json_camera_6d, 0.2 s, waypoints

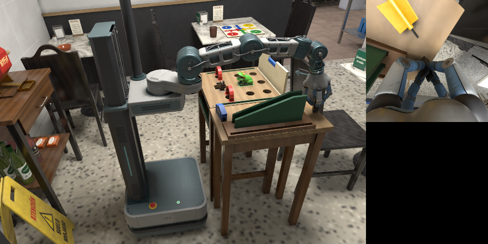R 644 -97 1260, 28 79 54, 94 -12 -31, 19, tips 0 -19 157, 17 0 157, 0 18 157, -17 0 157. Base. Camera 761, -6 -81 -58
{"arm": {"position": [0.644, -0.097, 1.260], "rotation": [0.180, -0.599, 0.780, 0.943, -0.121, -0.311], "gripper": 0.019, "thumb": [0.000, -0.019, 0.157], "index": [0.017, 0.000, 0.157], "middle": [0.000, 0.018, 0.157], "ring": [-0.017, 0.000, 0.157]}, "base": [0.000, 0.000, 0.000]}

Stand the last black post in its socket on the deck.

{"arm": {"position": [0.622, -0.132, 1.260], "rotation": [0.180, -0.596, 0.782, 0.940, -0.130, -0.315], "gripper": 0.004, "thumb": [0.000, -0.006, 0.150], "index": [-0.005, 0.000, 0.145], "middle": [0.000, -0.005, 0.144], "ring": [0.004, 0.000, 0.145]}, "base": [0.000, 0.000, 0.000]}
